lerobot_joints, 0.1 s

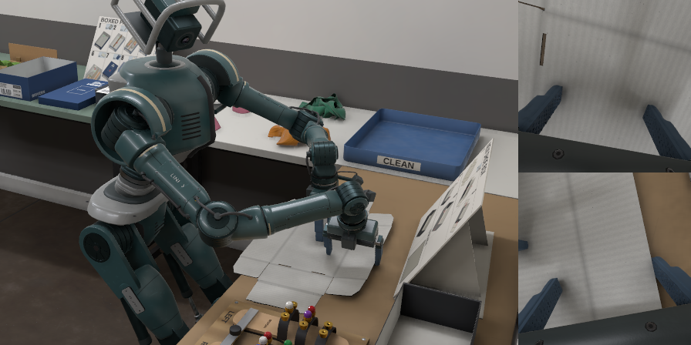R joints 57 16 -50 67 -111 87 -54, 558 -55 21, -1 41 -91, 100 0 -1, 110. L joints 61 23 -72 97 -121 97 67, 454 64 14, 9 0 -100, 0 -100 0, 100. Torso joints 347. Base. Camera 840 -1483 853, -32 86 -40, 93 36 2
{"right_j1.pos": 56.8, "right_j2.pos": 16.1, "right_j3.pos": -49.8, "right_j4.pos": 66.7, "right_j5.pos": -111.2, "right_j6.pos": 86.7, "right_j7.pos": -53.7, "right_grip.pos": 100, "left_j1.pos": 60.9, "left_j2.pos": 23.0, "left_j3.pos": -71.9, "left_j4.pos": 97.1, "left_j5.pos": -120.5, "left_j6.pos": 96.5, "left_j7.pos": 67.4, "left_grip.pos": 90, "t1.pos": 347.2, "forward.pos": 0.0, "left.pos": 0.0, "turn_left.pos": 0.0}

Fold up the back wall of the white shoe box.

{"right_j1.pos": 56.2, "right_j2.pos": 15.8, "right_j3.pos": -48.4, "right_j4.pos": 67.5, "right_j5.pos": -111.9, "right_j6.pos": 88.6, "right_j7.pos": -53.3, "right_grip.pos": 100, "left_j1.pos": 59.7, "left_j2.pos": 23.0, "left_j3.pos": -72.9, "left_j4.pos": 95.8, "left_j5.pos": -122.3, "left_j6.pos": 94.4, "left_j7.pos": 67.1, "left_grip.pos": 91, "t1.pos": 346.4, "forward.pos": -0.2, "left.pos": 0.0, "turn_left.pos": 0.0}
